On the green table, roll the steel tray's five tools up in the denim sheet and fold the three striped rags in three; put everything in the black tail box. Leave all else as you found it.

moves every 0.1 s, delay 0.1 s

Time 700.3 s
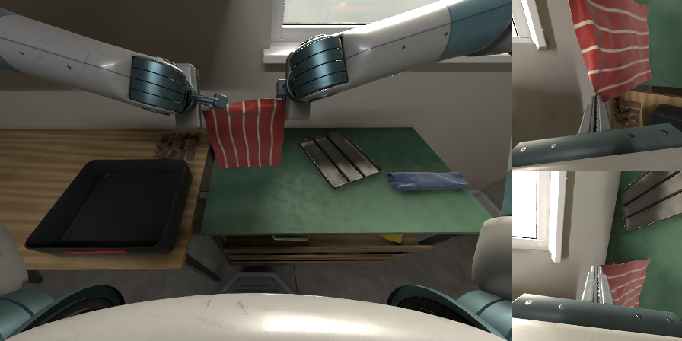C552 R520568372499562579501579438002e604510325 L459574371498561579501579439002e378510315 E500552

hold
hold
hold
R500501507502501500500 L499500507501500500500
R500505513 L498503513501501499500
R500514504497501500500 L498512504496501499500
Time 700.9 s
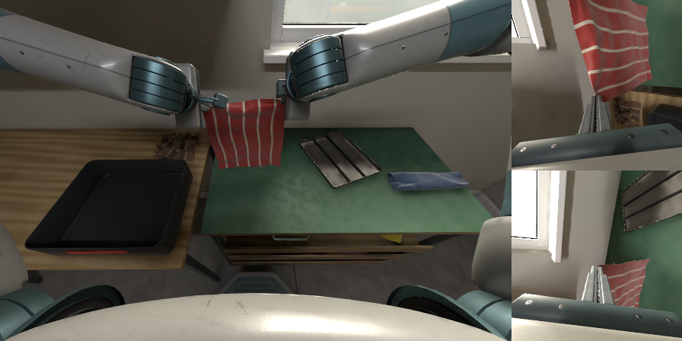C552 R520569373499561579501579439002e603511326 L459574372498561579501579439002e378511315 E500552

R500521489490500500500 L499520488490501499500
R500523472484500500500 L500521472484500499500
R500520461480500500500e502498498 L501519462480500500500e499493497
R500517456477500500500e502496497 L501516457477500500500e500490495
R500516455476500500500e503498498 L501516454476500500500
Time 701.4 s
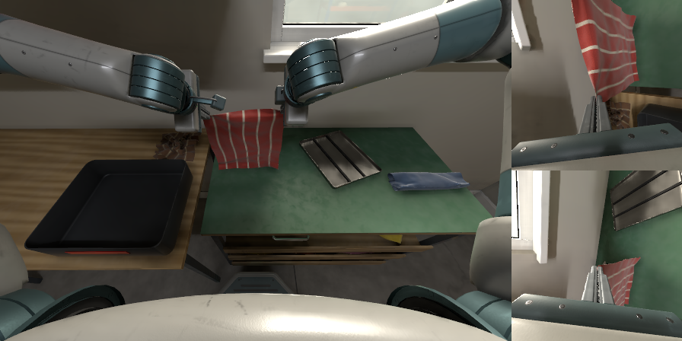C552 R520576368499572570501570428002e603512326 L458581367500572569501569428002e377512314 E500552

R500518453476500500500e503501499 L501518453476500500500
R500519453477500500500e502504501 L501519452477500500500
R501522452477500500500e502507502 L501521452477500500500
R501523454477500500500 L501523453477500500500
R501527456479500500500 L501526457478500500500
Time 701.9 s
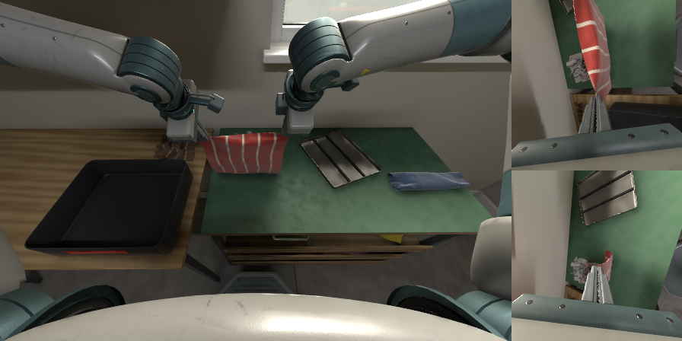C552 R520584350499590543501543410002e604512326 L459588349500590543501543410002e376510313 E500552

R500529460480500500500 L501529460480500500500
R500533463481500500500 L501532463481500500500
R500535465482500500500 L500534465482500500500
R501535465482500500500 L500535465483500500500
R501535465483500500500e499528508 L501535465483500500500
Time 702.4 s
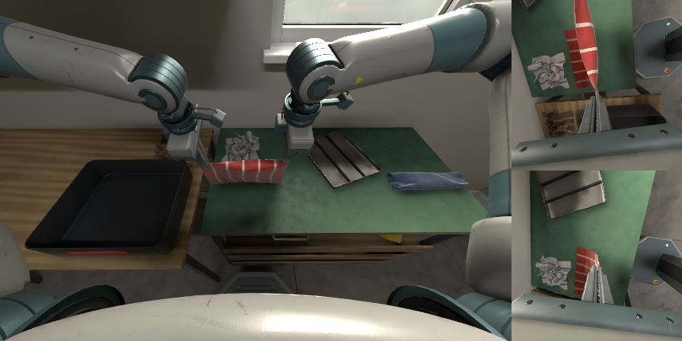C552 R520598332500599514501514401002e604522329 L459602331500599514501514401002e377518317 E500552

R500534465483500500500e500529508 L501534464483500500500
R500534465483500500500e500528507 L501533465483500499500
R500533465483500500500 L500533465483500499500
R500533465484500500500 L500533465484500499500e503528508
R500532466485500500500 L500533465485500500500e505528509
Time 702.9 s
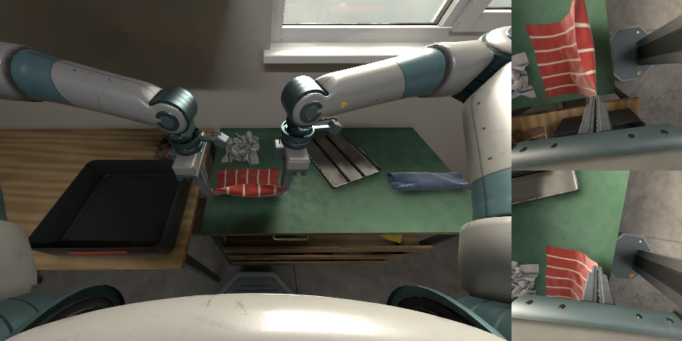C552 R520611320500600493501493400002e604531332 L459615319500600492501492400002e377527320 E500552

R501532466487500500500 L501532466487500500500e503526508
R501529469488500500500 L501529468489500500500
R501525472490500500500 L501525472490500500500
R500520478492500500500 L500519478492500500500
R500515483494500500500 L500514483494500500500
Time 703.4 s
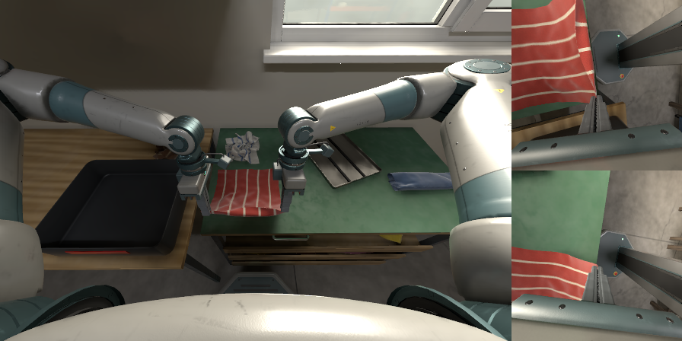C552 R520624307500597474501474403002e603543334 L459628306501597474501474403002e378537323 E500552

R500509489 L500508490
hold
hold
L500500498
hold
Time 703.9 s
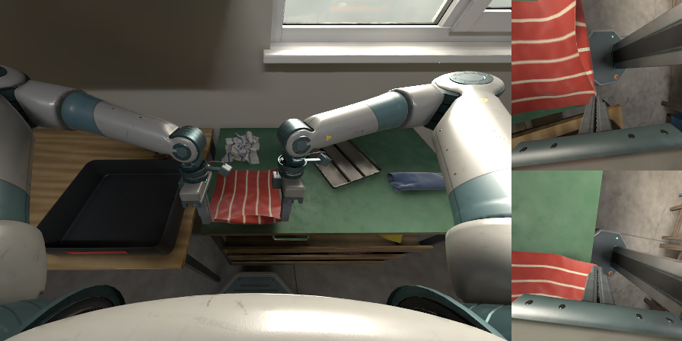C552 R520628303500595469501469405002e603548334 L459632302501595469501469405002e379541324 E500552

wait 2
R501499494497500500500 L500499494496500500500
R502499488494500500500 L499499488494500500500
R502499484492500501500 L499499485491500500500
R502499482491500501500 L498498483491500500500
R502498481490500500500 L498498483490500500500
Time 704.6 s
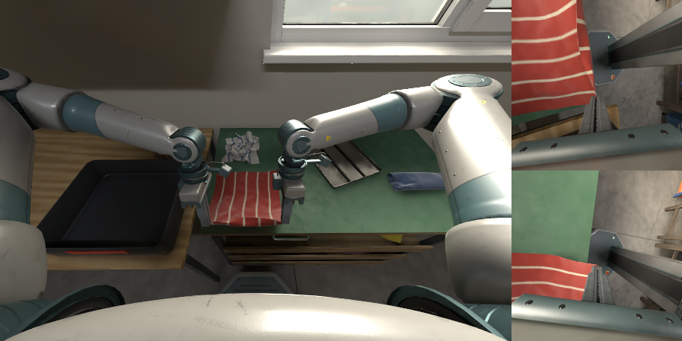C552 R521628300500594465501465406002e603549334 L459632299501593464501464407002e378542324 E500552

R502498482491499500500 L498498483491500500500
R502499487493499500500 L499499487493500500500
R501499492
hold
hold
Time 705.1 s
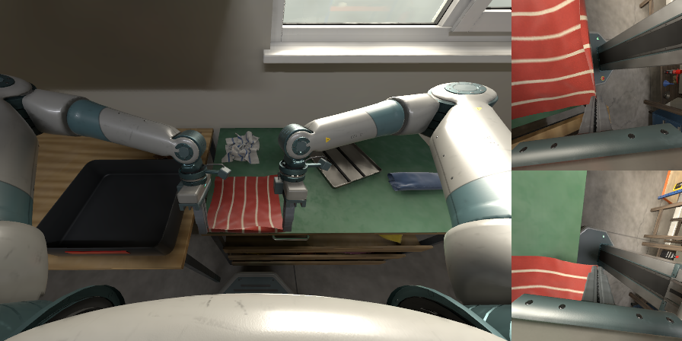C552 R521627294500589455502455411002e604553333 L458632294501589454501454411002e378545323 E500552

hold
hold
R501500506503500500500 L500500505503500500500
R501500513505500500500 L499500512505500500500
R500501522508501499500 L499501520509500500500e502490500
R500502528511501499500 L499502526511500501500e502489501
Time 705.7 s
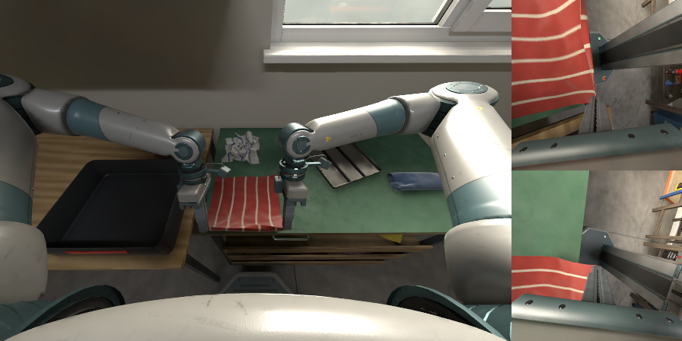C552 R521628298500591458502458409002e604552333 L458632297501591458501458409002e377544323 E500552

R499504532513500499500 L499504529513500501500
R500505533514500500500 L499506530514500501500
R499508534514500500500e499492501 L499508529515500500500
R500510534515500500500e497493501 L499509528515500500500
R500513533515500500500 L499511527515500500500
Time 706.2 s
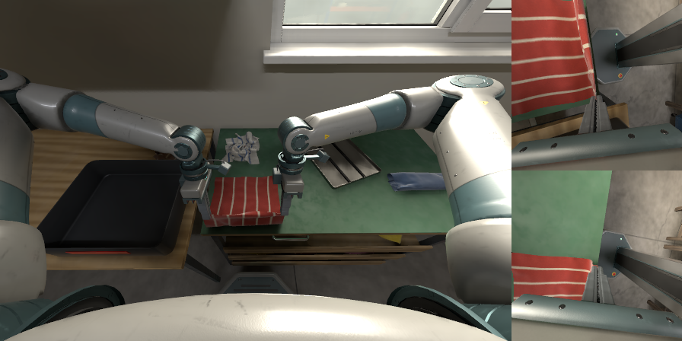C552 R521630310500596474501474404002e604549333 L458635308500597474502474403002e378542323 E500552

R500515531515500500500 L499512526514500500500
R500517529514500500500 L500514524514500500500
R500520528514500500500 L500514523514500500500
R500522527514500500500 L500515522514500500500
R500523526514500500500 L500516522514500500500
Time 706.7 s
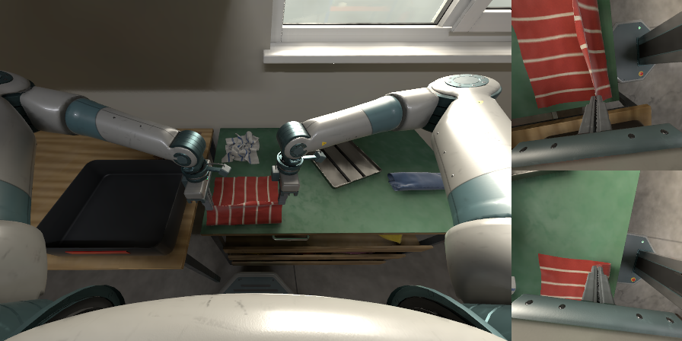C552 R521638324500600495501495400002e603550334 L457641320500600495501495400002e378544324 E500552

R501524524514500500500 L500517520514500500500e504511503
R501524520514500500500 L500518517514500500500e506512504
R501523513512500500500 L500518511512500501500e505514504
R501521506510500500500e494516501 L500517504509500501500
R501519500e495513501 L500515499506500500500
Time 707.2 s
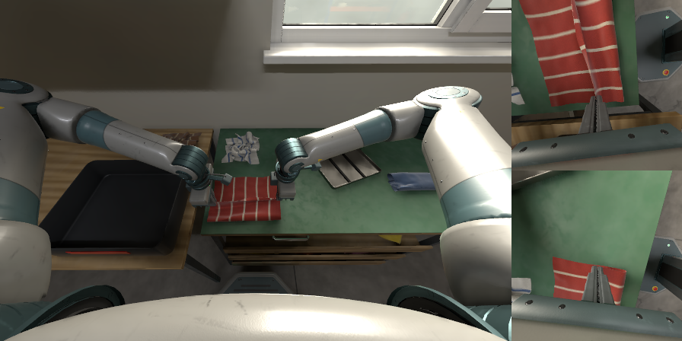C552 R521647332500599511501511401002e601555334 L457648326500599511501511401002e379547325 E500552

R501513497504500500500e496510500 L500511497504500500500
R500508497e499507500
R500504497 L500504497
hold
hold
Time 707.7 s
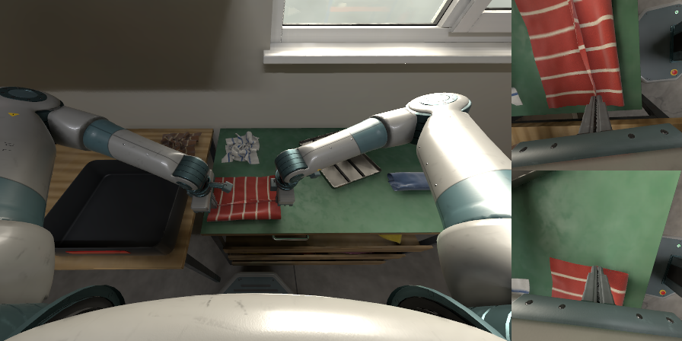C552 R520651332499599516501516401002e600559335 L457652325500599515502515401002e380552326 E500552

R501502499500500499500
hold
hold
R502501499500500499510 L500499500501500500512
R502501500500500499522 L499498501501500500526
hold
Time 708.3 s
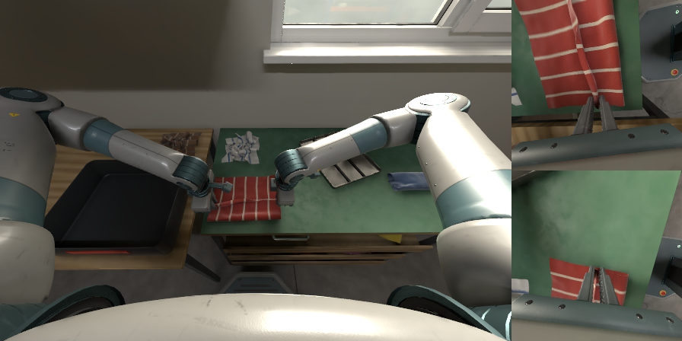C552 R521652331500599516501516401023e600559335 L457652326500599516502516401028e380552325 E500552

R500497500 L500497501
hold
hold
hold
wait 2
R500488500498500501504 L501489500498500500503
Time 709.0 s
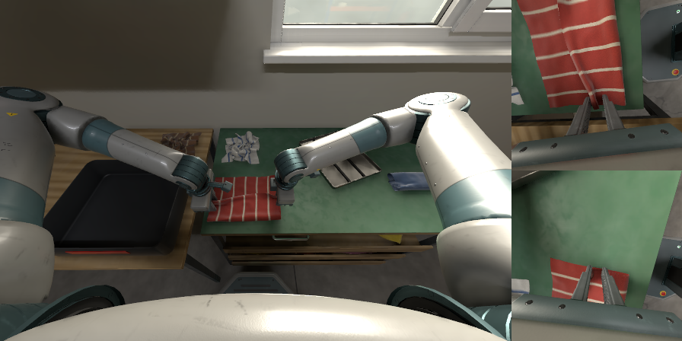C552 R521651332500599516501516401024e600559335 L457651326500599516502516401028e380552325 E500552

R500477502496500501508 L501478502496500500504
R500471509493499500500 L501471510493500501500
R499472518492498500500 L500472519491500501500
R498478531491497500500 L500478536490500501500
R497484542491496500500e498486502 L500484549490500501500
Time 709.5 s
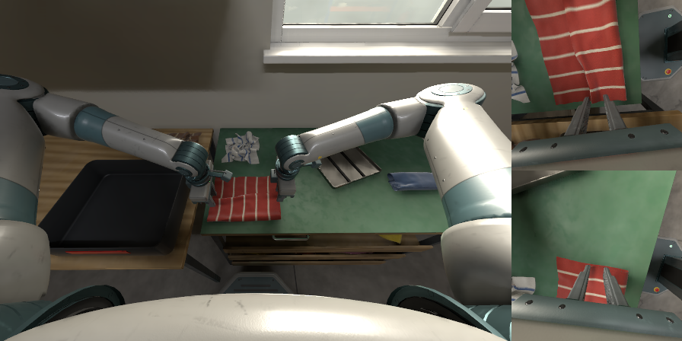C552 R521644334500600510502510401032e602553335 L457644329499600510501510400032e380545325 E500552

R497495546492496500500e493494504 L500494554492500501500
R497504546494496500503e488502505 L500503551495500501500
R498515540496496501500e487511505 L500515543497500500500
R498522534 L500522536
R499524527500498500500 L499524527
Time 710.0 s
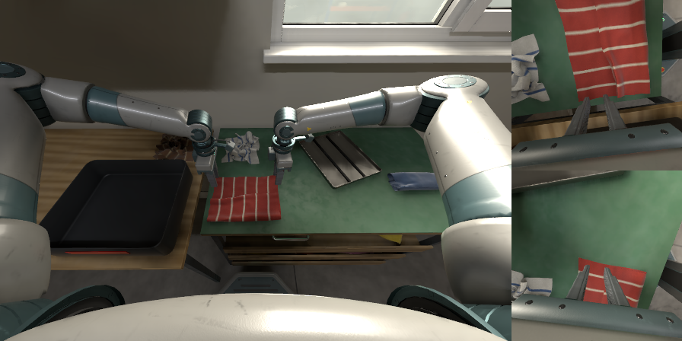C552 R519642352500600498508498400035e599551335 L457642349498600499501499400032e383542327 E500552

R499522520500498500500 L500521520500500500500
R499514512 L500514511
L500507505
R500502501
hold
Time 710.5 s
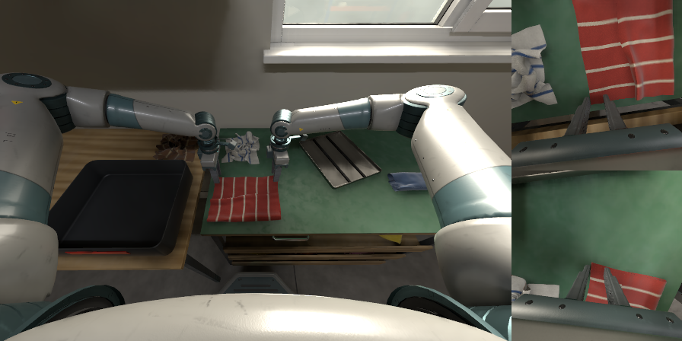C552 R519650360500600497510497401035e596556336 L457650357498600497501497400032e387547329 E500552

hold
R500502500 L500502500501500500503
R500505500501500500500 L500504501
R500507501 L500506501
R500507500 L500506501
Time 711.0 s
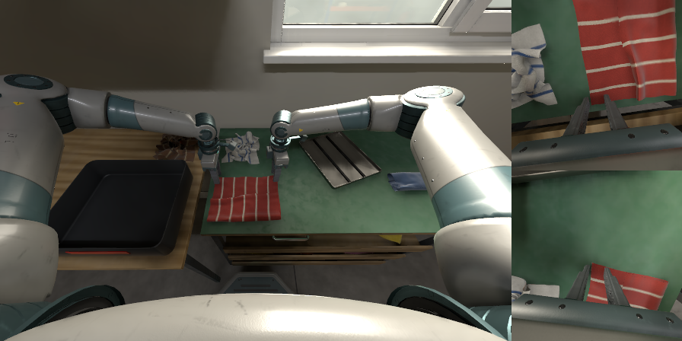C552 R519651360500600498510498401035e596556336 L457651357498600498501498400035e387548329 E500552

R500505500 L501505500
hold
R500500499
hold
L500499499
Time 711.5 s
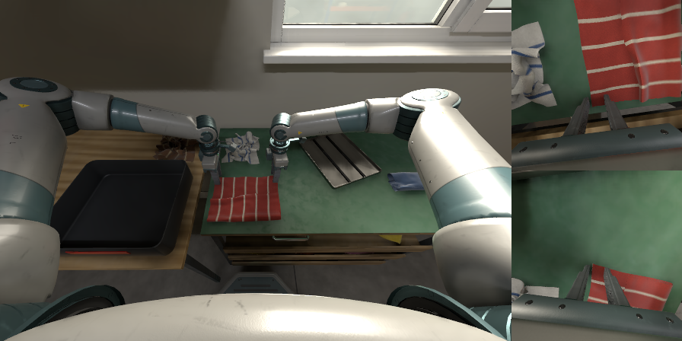C552 R519653360500600498510498401035e595558336 L457653358498600498501498400035e387549329 E500552

hold
R500500499 L500500499
R500502499 L500501499
R500503499 L500502499
R500504499 L500503499
R501505499500501500496 L500503499500500500496
L500504498
